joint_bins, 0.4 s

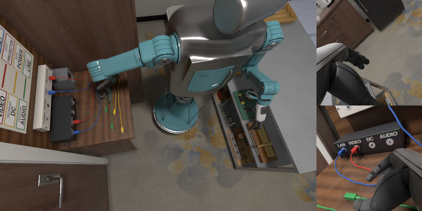R joints -5 71 -115 90 -44 -104 -98, 31 -579 37, 87 -5 -50, -6 -100 0, 25, tips 15 19 124, 15 76 125, 6 44 74. L joints -7 18 -4 144 10 -96 17, 336 239 127, -6 0 -100, -100 0 6, 96, tips 15 12 123, 21 -106 124, 4 -106 125. Torso joints 366. Base. Camera 466 -368 994, -33 12 -94, 21 98 5

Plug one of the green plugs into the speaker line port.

148 124 122 124 135 140 121 46 128 130 128 128 123 128 128 128 128 128 128 128 128 128 129 128 255 128 128 128 128 128 128 128 128 128 128 128 128 128
